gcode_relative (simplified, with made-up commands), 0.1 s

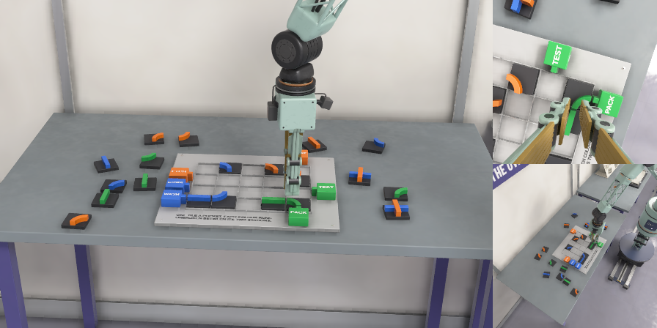R 660 -414 74, 1 0 -100, -14 99 0, 20. Base. Camera 645 1170 926, 7 -89 -45, -100 -8 0

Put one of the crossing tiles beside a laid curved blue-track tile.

G91 G1 X-22.0 Y0.0 Z0.0 A-0.1 B0.0 C3.5 S60.0
